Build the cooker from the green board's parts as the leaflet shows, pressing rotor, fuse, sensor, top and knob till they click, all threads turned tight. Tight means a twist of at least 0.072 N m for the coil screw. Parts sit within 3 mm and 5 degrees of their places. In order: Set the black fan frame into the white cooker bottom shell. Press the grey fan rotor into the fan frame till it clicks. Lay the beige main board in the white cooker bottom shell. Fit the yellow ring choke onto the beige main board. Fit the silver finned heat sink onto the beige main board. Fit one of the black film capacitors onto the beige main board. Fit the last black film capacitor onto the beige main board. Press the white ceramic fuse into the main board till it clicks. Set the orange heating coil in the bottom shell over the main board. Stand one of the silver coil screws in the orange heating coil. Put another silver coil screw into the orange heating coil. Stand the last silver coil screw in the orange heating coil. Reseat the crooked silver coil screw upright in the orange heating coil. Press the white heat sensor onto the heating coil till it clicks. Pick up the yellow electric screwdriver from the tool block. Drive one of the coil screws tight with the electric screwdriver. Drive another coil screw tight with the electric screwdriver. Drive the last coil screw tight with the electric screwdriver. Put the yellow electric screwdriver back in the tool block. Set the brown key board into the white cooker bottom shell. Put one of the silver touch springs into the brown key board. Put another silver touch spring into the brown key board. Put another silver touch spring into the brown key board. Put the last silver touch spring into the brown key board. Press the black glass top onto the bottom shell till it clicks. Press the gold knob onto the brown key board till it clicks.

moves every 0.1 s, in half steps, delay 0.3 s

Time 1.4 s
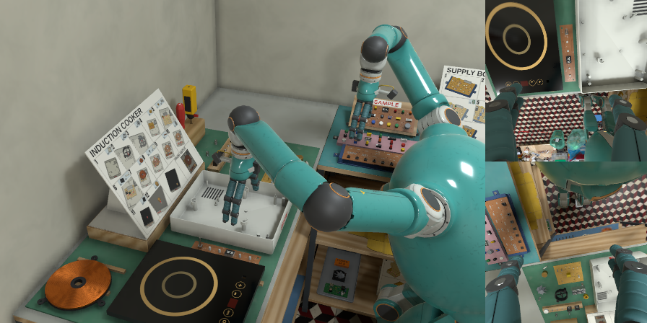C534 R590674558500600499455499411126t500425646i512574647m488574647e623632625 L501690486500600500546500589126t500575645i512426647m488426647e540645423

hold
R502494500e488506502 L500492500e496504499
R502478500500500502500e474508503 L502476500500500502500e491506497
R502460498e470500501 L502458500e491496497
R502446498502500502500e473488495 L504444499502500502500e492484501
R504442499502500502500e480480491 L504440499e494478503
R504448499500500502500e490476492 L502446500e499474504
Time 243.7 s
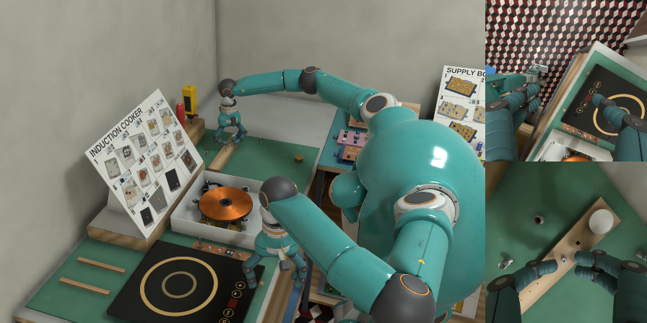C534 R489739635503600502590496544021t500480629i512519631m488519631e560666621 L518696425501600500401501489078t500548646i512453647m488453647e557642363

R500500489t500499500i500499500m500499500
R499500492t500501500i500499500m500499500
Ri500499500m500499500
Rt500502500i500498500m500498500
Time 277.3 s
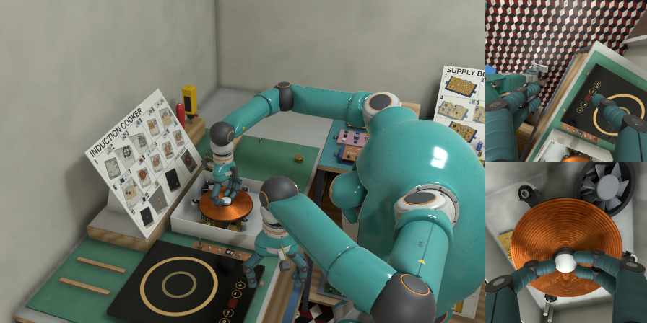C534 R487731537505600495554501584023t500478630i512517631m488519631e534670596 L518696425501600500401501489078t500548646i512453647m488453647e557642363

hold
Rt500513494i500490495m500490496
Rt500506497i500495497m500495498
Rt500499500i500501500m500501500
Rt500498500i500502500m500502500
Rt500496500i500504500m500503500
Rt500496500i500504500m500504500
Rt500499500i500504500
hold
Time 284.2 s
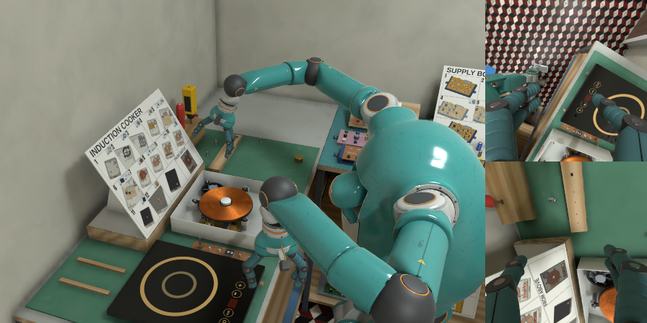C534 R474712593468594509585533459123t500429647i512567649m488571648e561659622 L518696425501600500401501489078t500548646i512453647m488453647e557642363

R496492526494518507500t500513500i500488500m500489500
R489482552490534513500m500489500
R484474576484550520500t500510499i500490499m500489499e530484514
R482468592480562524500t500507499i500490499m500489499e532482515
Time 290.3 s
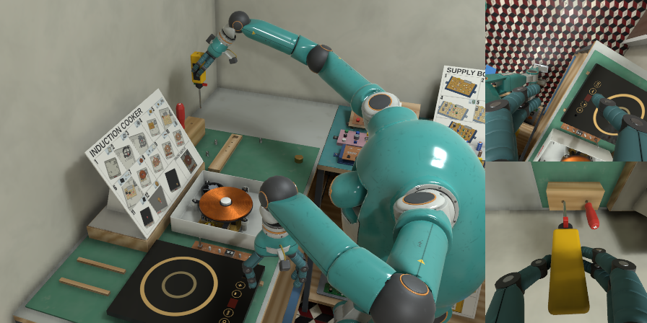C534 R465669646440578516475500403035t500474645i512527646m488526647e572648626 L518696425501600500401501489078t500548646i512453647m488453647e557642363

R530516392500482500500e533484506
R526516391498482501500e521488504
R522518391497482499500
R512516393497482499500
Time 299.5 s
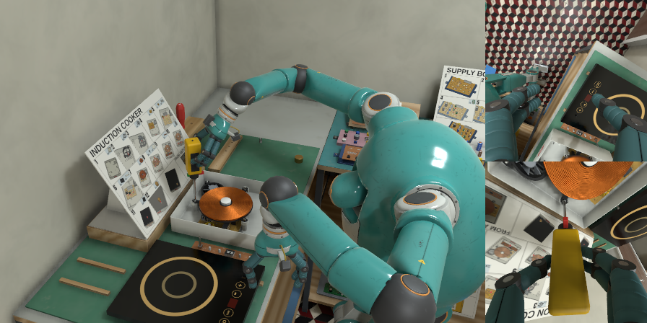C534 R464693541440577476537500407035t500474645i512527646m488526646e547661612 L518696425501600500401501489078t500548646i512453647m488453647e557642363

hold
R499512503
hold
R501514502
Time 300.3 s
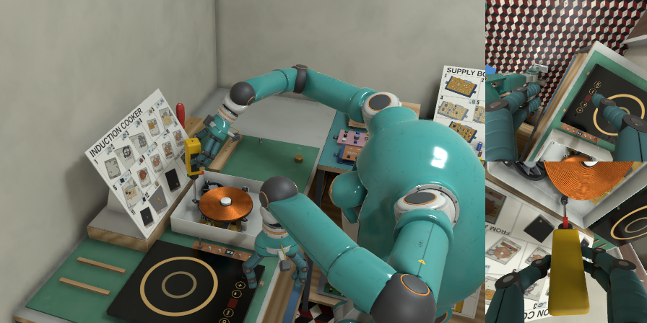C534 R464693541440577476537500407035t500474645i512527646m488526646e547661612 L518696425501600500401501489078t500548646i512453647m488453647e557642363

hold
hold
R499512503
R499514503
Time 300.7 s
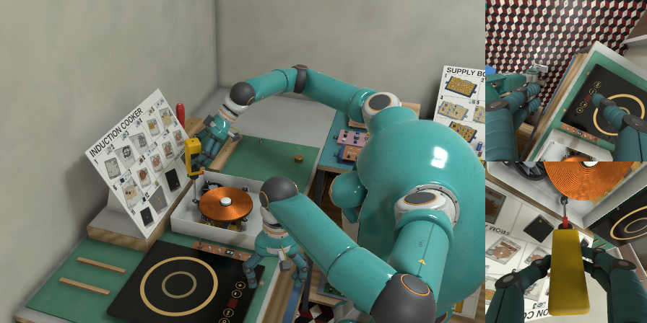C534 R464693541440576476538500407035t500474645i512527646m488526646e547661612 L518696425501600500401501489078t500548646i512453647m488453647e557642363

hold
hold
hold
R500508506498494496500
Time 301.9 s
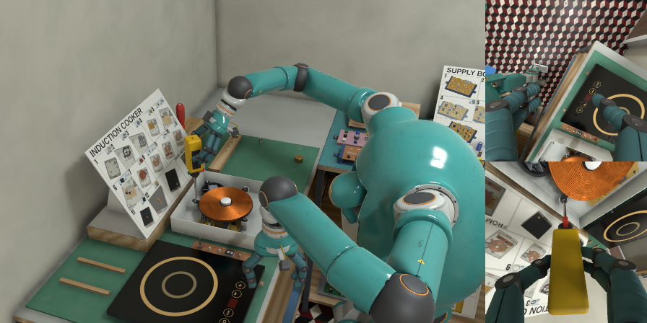C534 R465687541444577469547500412035t500474645i512527646m488526646e548658613 L518696425501600500401501489078t500548646i512453647m488453647e558642363

R593504448501466497500
R592510446501466497500e515498511
R589510449499468498500e512496508
R579510456499470498500
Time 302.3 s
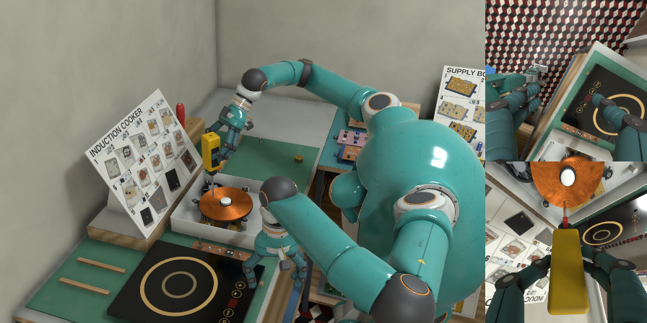C534 R481684532451578460563499422035t500474645i512527646m488526646e551657615 L518696425501600500401501489078t500548646i512453647m488453647e558642363

R563514465498474496500
R538516477499484498500
R517520489
R505514496
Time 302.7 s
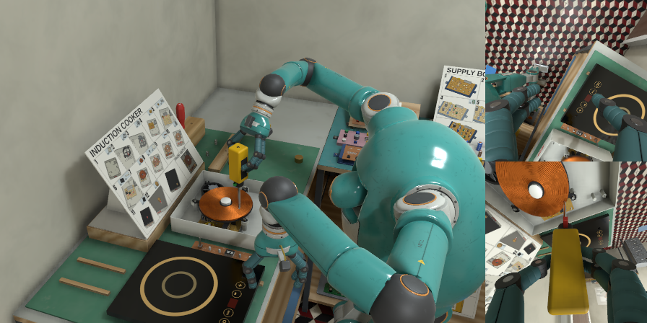C534 R499686522462578450579499439035t500474645i512527646m488526646e554657617 L518696425501600500401501489078t500548646i512453647m488453647e557643363

R502506499
hold
R500502500
hold
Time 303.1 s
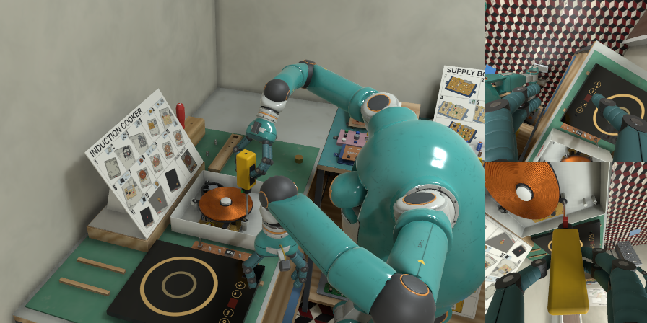C534 R503690519465578448582498442035t500474645i512527646m488526646e554659617 L518696425501600500401501489078t500548646i512453647m488453647e557642363

hold
hold
R500498500501500502500
R498498496500500504500
R498498494500500504500
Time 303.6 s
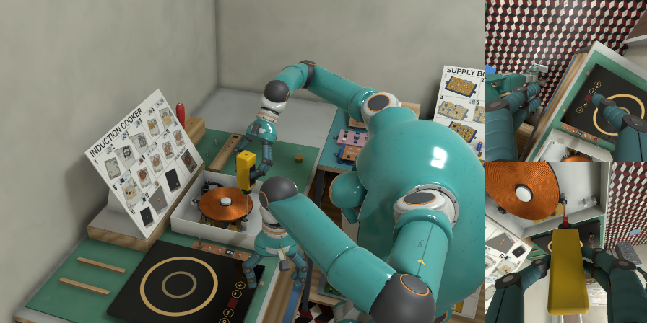C534 R503690519465578448582498442035t500474645i512527646m488526646e554659617 L518696425501600500401501489078t500548646i512453647m488453647e557642363

R498502494
R498502494
R499502498
R500502500
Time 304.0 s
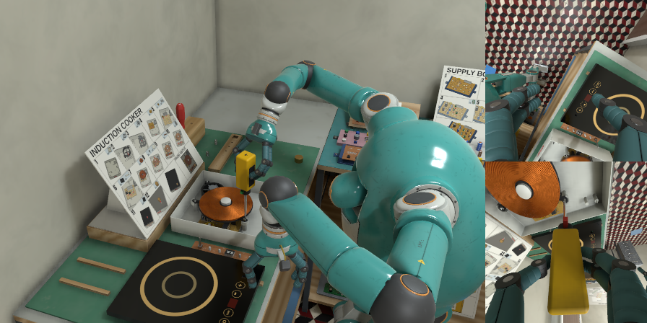C534 R502690518463577448582500442035t500474645i512527646m488526646e553659617 L518696425501600500401501489078t500548646i512453647m488453647e557642363

R501504502
R500504500
R500502500
R500502500
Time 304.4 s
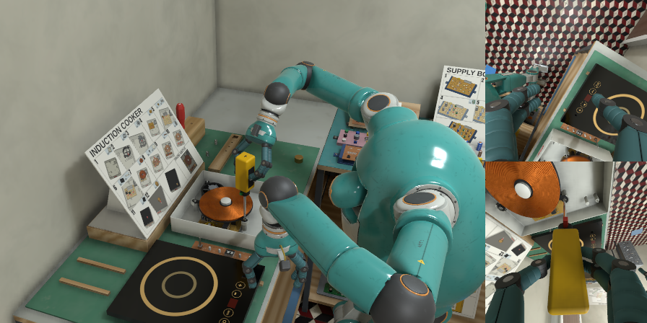C534 R502691518463577448582500442035t500474645i512527646m488526646e553660616 L518696425501600500401501489078t500548646i512453647m488453647e557642363

R500504500
R500498500
hold
R500498500
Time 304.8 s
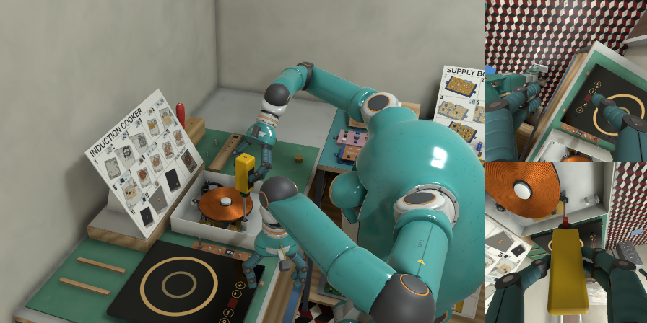C534 R502692518463577448582500442035t500474645i512527646m488526646e553660616 L518696425501600500401501489078t500548646i512453647m488453647e557642363

hold
hold
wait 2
R500502500
R500506500
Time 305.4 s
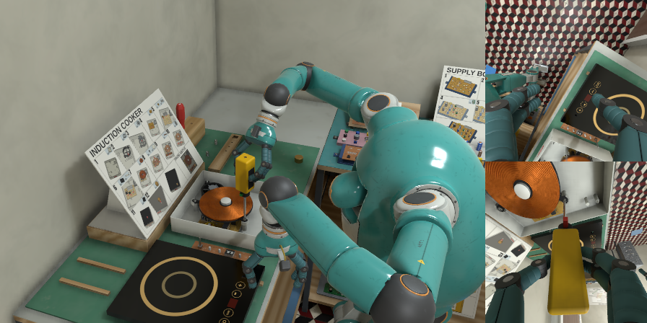C534 R502692518463577448582500442035t500474645i512527646m488526646e553660616 L518696425501600500401501489078t500548646i512453647m488453647e557642363

R501512502
R501514502
hold
R500512500
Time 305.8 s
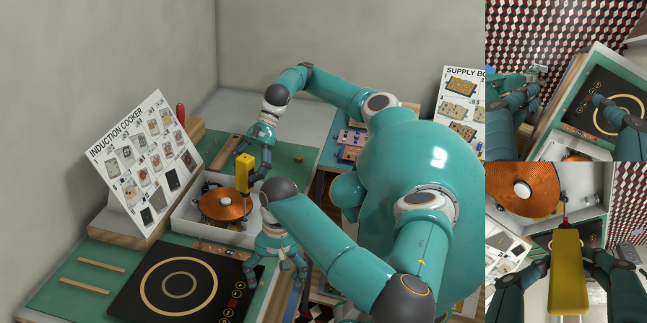C534 R502692518463577448582500442035t500474645i512527646m488526646e553661616 L518696425501600500401501489078t500548646i512453647m488453647e557642363

hold
R501510502
hold
hold
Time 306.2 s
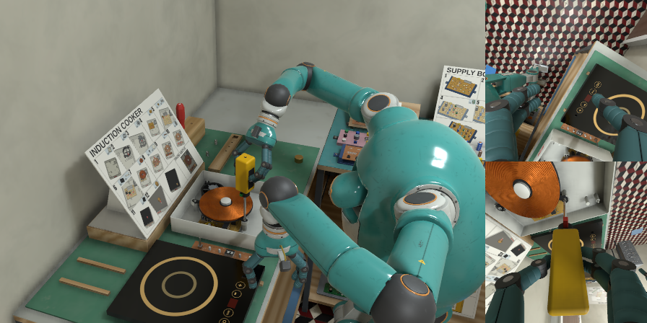C534 R502692518463577448582500442035t500474645i512527646m488526646e553661617 L518696425501600500401501489078t500548646i512453647m488453647e557643363

hold
hold
hold
hold
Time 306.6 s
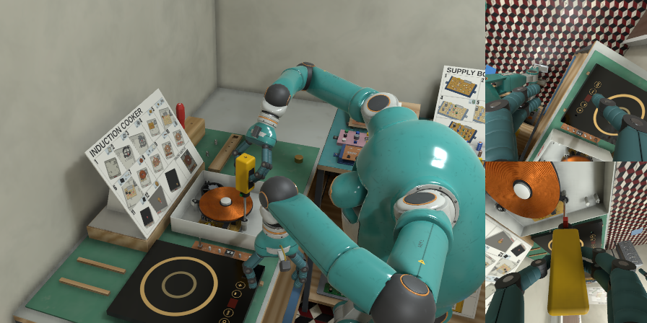C534 R502692518463577448582500442035t500474645i512527646m488526646e553661617 L518696425501600500401501489078t500548646i512453647m488453647e557643363

hold
hold
hold
R500510500
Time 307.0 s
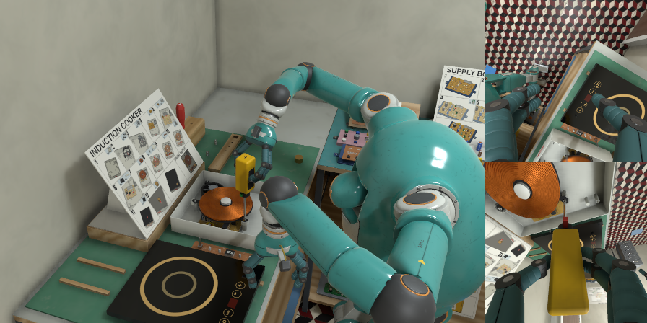C534 R502692518463577448582500442035t500474645i512527646m488526646e553661617 L518696425501600500401501489078t500548646i512453647m488453647e557643363

hold
hold
hold
R500510500
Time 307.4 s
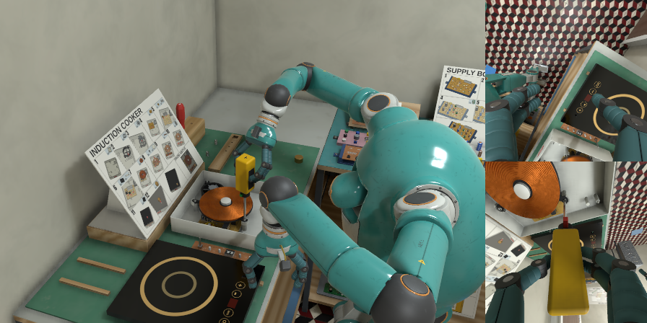C534 R502692518463577448582500442035t500474645i512527646m488526646e553661617 L518696425501600500401501489078t500548646i512453647m488453647e557643363

hold
hold
hold
R501512502
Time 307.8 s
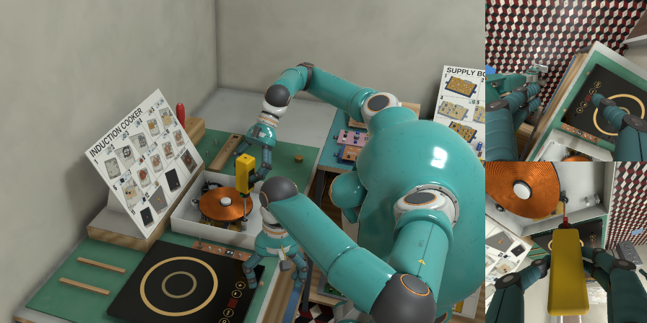C534 R502692518463577448582500442035t500474645i512527646m488526646e553661617 L518696425501600500401501489078t500548646i512453647m488453647e557642363

hold
R499510503
R498510501
hold
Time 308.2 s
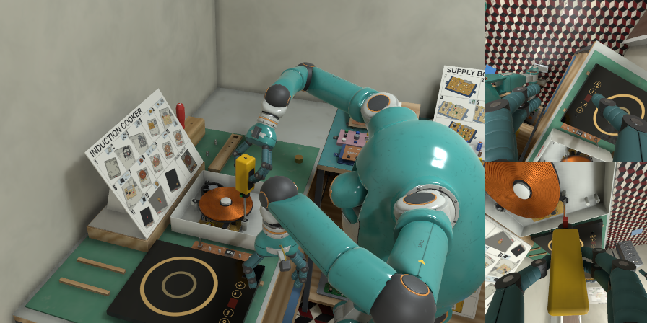C534 R502692518463577448582500442035t500474645i512527646m488526646e553661617 L518696425501600500401501489078t500548646i512453647m488453647e557642363

R500510500
Rt500536483m500467485
hold
hold
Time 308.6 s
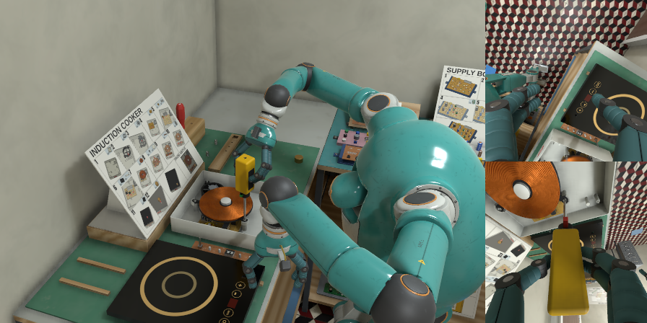C534 R502693518463577448582500442035t500474645i512527646m488526646e553661617 L518696425501600500401501489078t500548646i512453647m488453647e557643363

hold
R500510500
hold
R501512502
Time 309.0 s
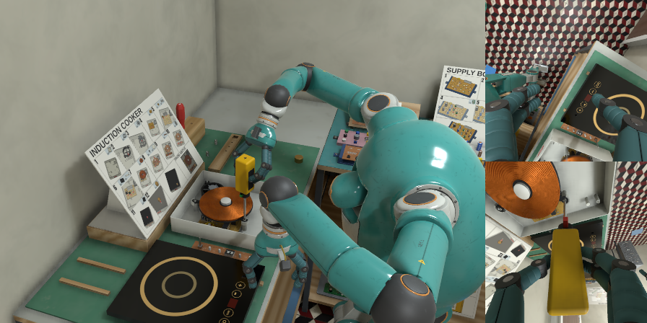C534 R502693518463577448582500442035t500474645i512527646m488526646e553661617 L518696425501600500401501489078t500548646i512453647m488453647e557642363

hold
R500510500
R500510500
hold
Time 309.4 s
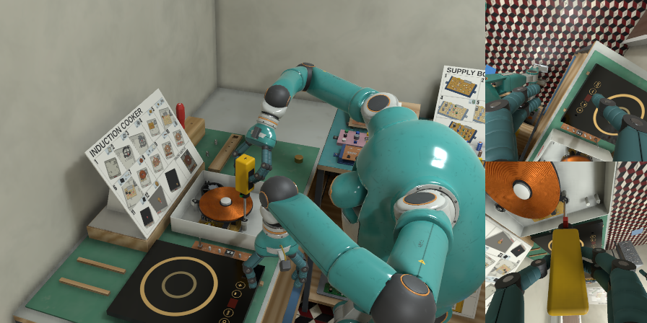C534 R502693518463577448582500442035t500474645i512527646m488526646e553661617 L518696425501600500401501489078t500548646i512453647m488453647e557642363

hold
hold
hold
R500512500
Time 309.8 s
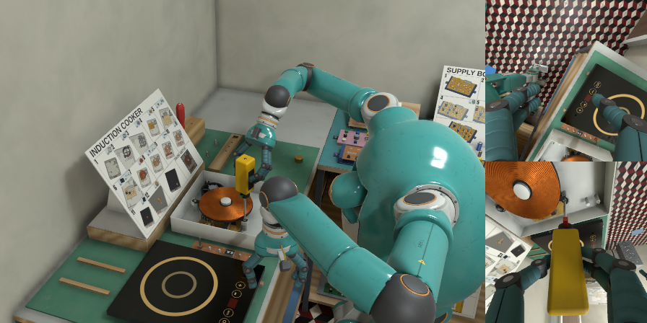C534 R502693518463577448582500442035t500474645i512527646m488526646e553661617 L518696425501600500401501489078t500548646i512453647m488453647e557643363

R500510500
hold
hold
hold
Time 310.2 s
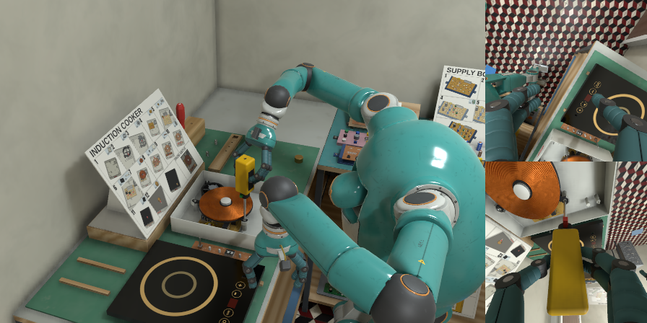C534 R502693518463577448582500442035t500474645i512526646m488526646e553661617 L518696425501600500401501489078t500548646i512453647m488453647e557642363

hold
hold
Rt500537482i500470489
R499512503
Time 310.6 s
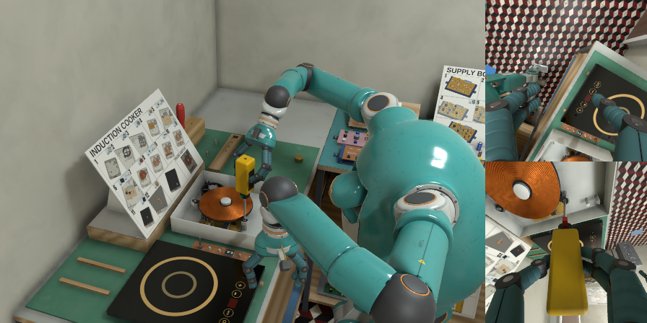C534 R502693518463577448582501443035t500474645i512526646m488526646e553661617 L518696425501600500401501489078t500548646i512453647m488453647e557642363

hold
hold
hold
R499506503499494498500
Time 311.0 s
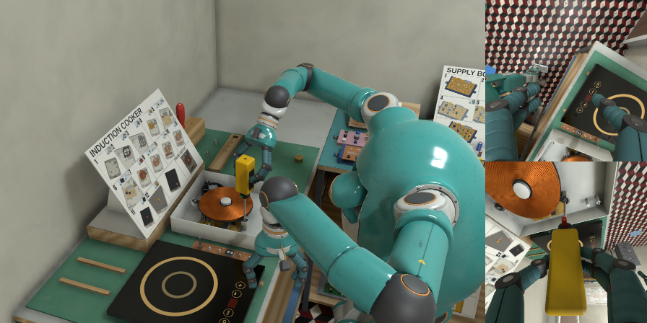C534 R502693518463577447583501444035t500473645i512525645m488525645e553662617 L518696425501600500401501489078t500548646i512453647m488453647e557642363

R497502503499484498500
R499498503501488497500
R500490500
R500466500
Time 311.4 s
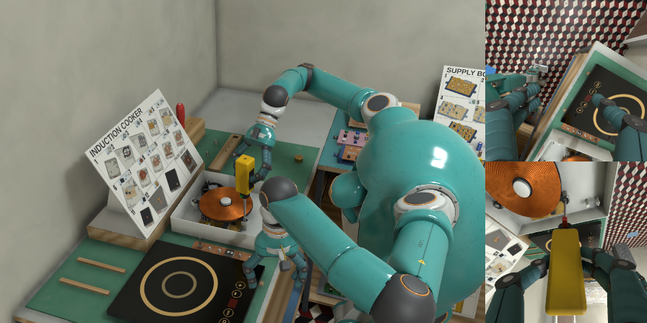C534 R502693518466577445586501448035t500473645i512526646m488525646e554662617 L518696425501600500401501489078t500548646i512453647m488453647e557643363

R499446509
R503452542499506498500
R505474574499510498500
R505494594500512500500
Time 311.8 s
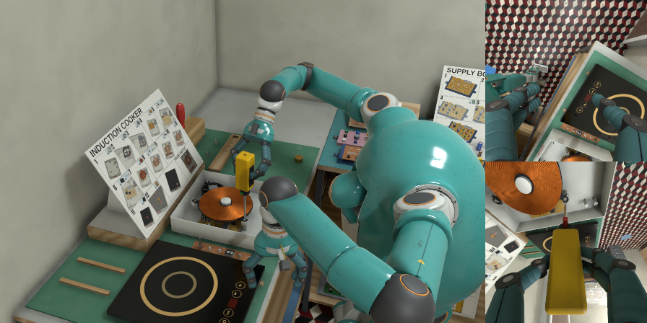C534 R502687519469577445587501451035t500473645i512526646m488525646e553659617 L518696425501600500401501489078t500548646i512453647m488453647e557642363

R506504597500512500500
R506510597499512498500
R505510594499512498500
R504512581502510499500
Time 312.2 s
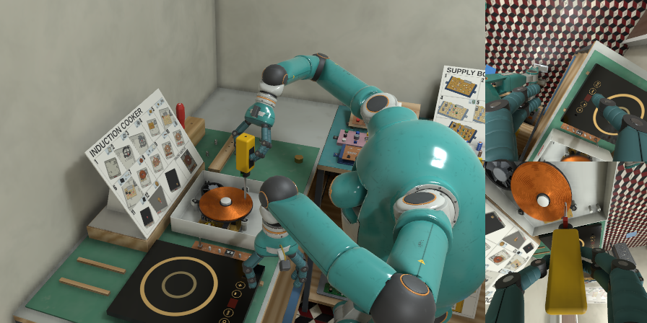C534 R502684535465577447584500445035t500473645i512526646m488525646e564655623 L518696425501600500401501489078t500548646i512453647m488453647e558642363

R502512562502508499500
R502516536
R502518514
R500514504
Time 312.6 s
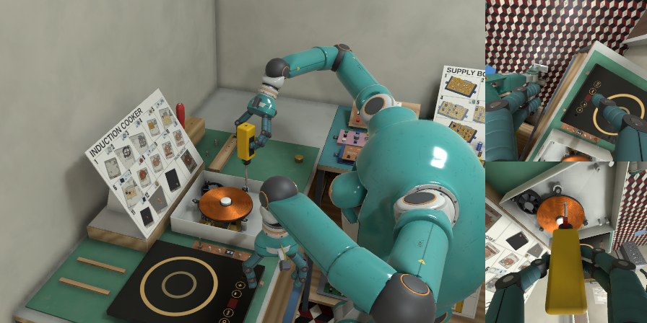C534 R503686553462577450579499439035t500473645i512526646m488525646e583649629 L518696425501600500401501489078t500548646i512453647m488453647e558642363

R499506503
R500502500t500538481m500469487
hold
R502500499
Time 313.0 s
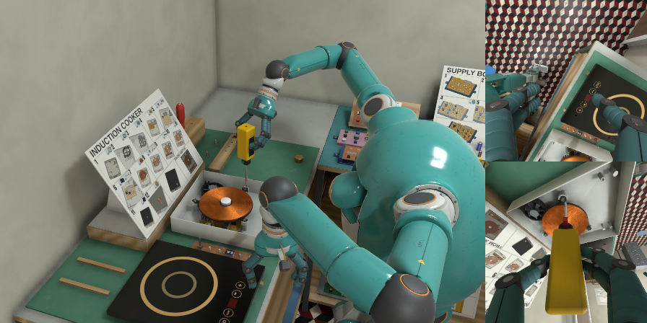C534 R503690557461577450578499438035t500473645i512526646m488525646e587648630 L518696425501600500401501489078t500548646i512453647m488453647e557642363

hold
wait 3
R498496501503500503500
R497496499
R499500498503500501500
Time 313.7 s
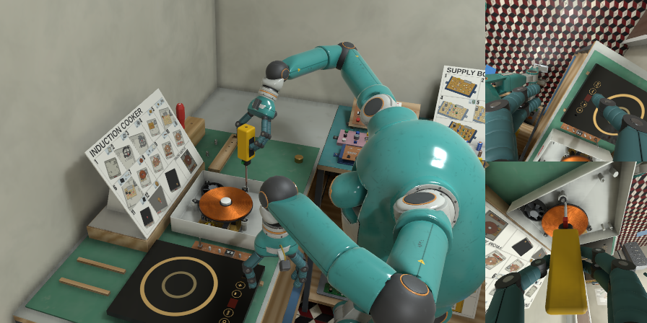C534 R503690557461577450578499438035t500473645i512526646m488525646e587648630 L518696425501600500401501489078t500548646i512453647m488453647e557642363

R499502498
R500502500
R500502500
R500504500
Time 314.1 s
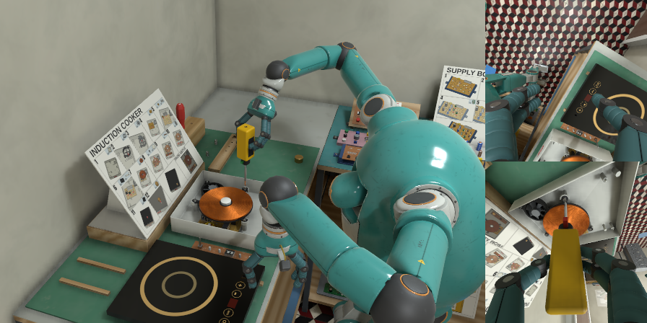C534 R503690557460578452578501438035t500473645i512526646m488525646e586648630 L518696425501600500401501489078t500548646i512453647m488453647e557642363

R500504500
R500504500
R500504500
hold
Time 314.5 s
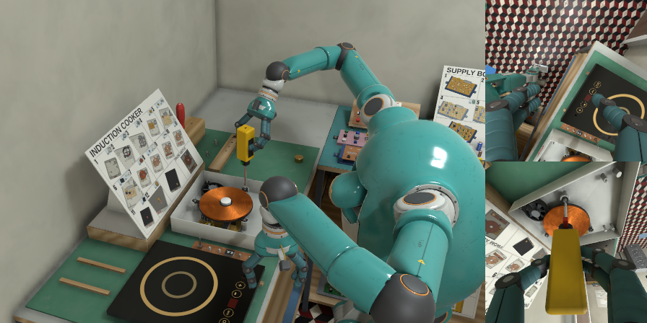C534 R503691557460578452578501438035t500473645i512526646m488525646e586649630 L518696425501600500401501489078t500548646i512453647m488453647e557642363

R502502499
R502504499
R500498500
R500496500
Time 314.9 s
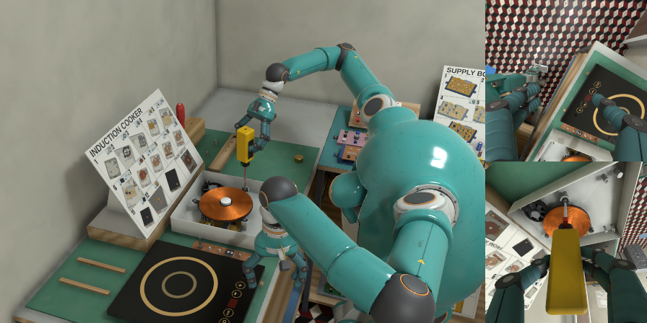C534 R503692557460578452578501438035t500473645i512526646m488525646e586649630 L518696425501600500401501489078t500548646i512453647m488453647e557642363

hold
hold
hold
hold
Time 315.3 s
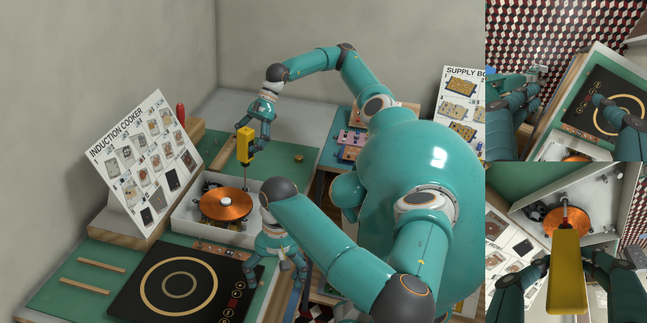C534 R503692557460578452578501438035t500473645i512526646m488525646e586649630 L518696425501600500401501489078t500548646i512453647m488453647e557643363

hold
R500502500
R500506500
R502510499
R503512501
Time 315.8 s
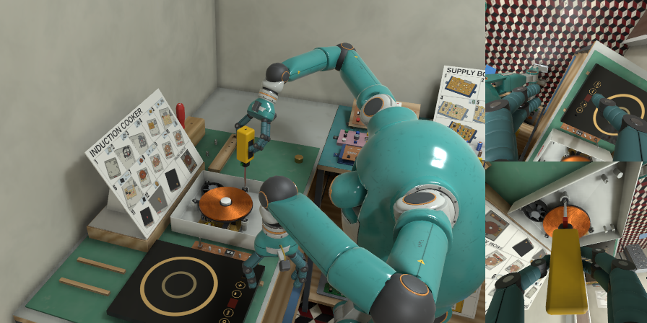C534 R503692557460578452578502438035t500473645i512526646m488525646e586649630 L518696425501600500401501489078t500548646i512453647m488453647e557642363

hold
R501512502
hold
hold
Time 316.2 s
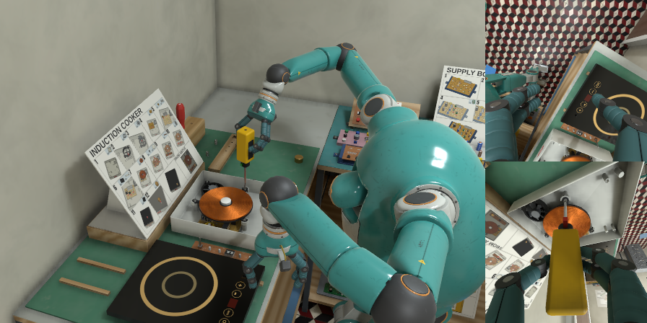C534 R503692556459578452578502438035t500474645i512526646m488525646e586649630 L518696425501600500401501489078t500548646i512453647m488453647e557642363

R502510499
hold
hold
hold
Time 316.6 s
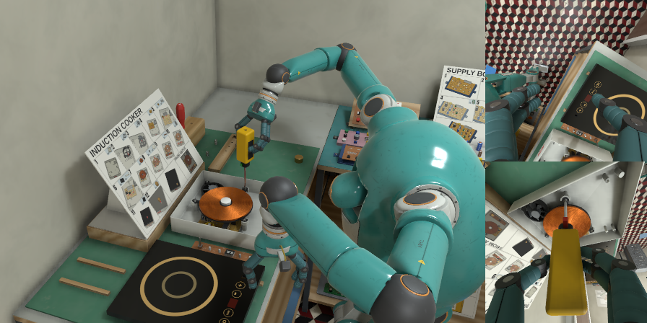C534 R503692557460578452578502438035t500474645i512526646m488525646e586649630 L518696425501600500401501489078t500548646i512453647m488453647e557643363

hold
hold
R501508502
hold
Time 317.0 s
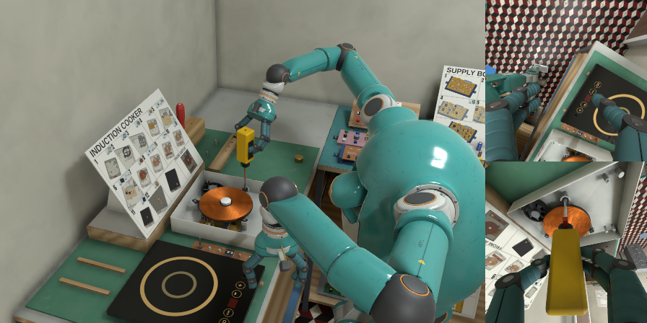C534 R503692556460578452578502438035t500474645i512526646m488525646e586649630 L518696425501600500401501489078t500548646i512453647m488453647e557643363

hold
hold
hold
R502510499
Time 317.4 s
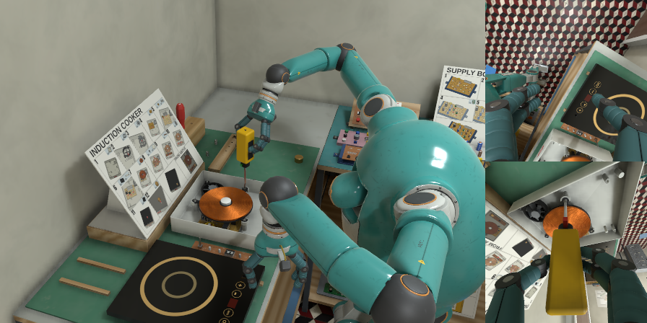C534 R502692557460578452578502438035t500474645i512526646m488525646e586649630 L518696425501600500401501489078t500548646i512453647m488453647e557643363

hold
hold
R501510502
hold
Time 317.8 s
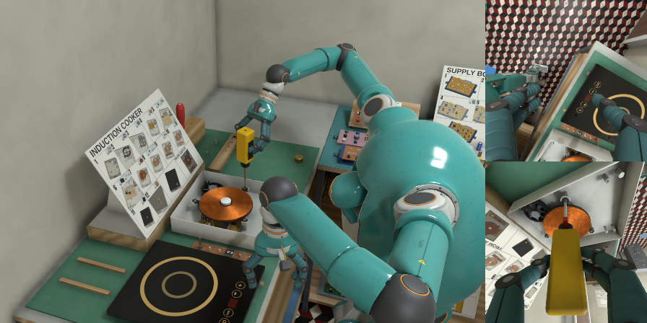C534 R503692556460578452578502438035t500474645i512526646m488525646e586649630 L518696425501600500401501489078t500548646i512453647m488453647e557642363

hold
hold
hold
R502510499
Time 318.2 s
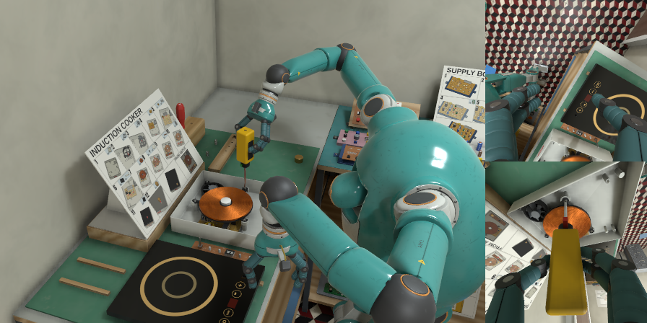C534 R502692557460578452578502438035t500474645i512526646m488525646e586649630 L518696425501600500401501489078t500548646i512453647m488453647e557642363

hold
hold
R501510502
hold
